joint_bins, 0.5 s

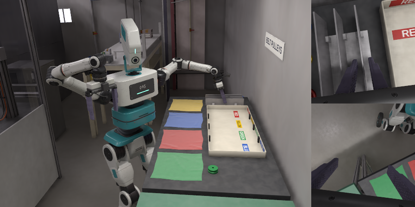R joints 8 124 20 102 -49 106 -158, 314 -400 317, 0 0 -100, 0 100 0, 128. L joints 73 112 -81 92 -90 66 19, 294 703 48, 24 18 -95, 60 -80 0, 29. Torso joints 375. Base. Camera 1429 -1098 844, -68 64 -36, 70 72 -5

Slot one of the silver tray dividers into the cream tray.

128 128 128 128 128 128 128 255 134 127 118 128 125 124 129 57 128 128 128 128
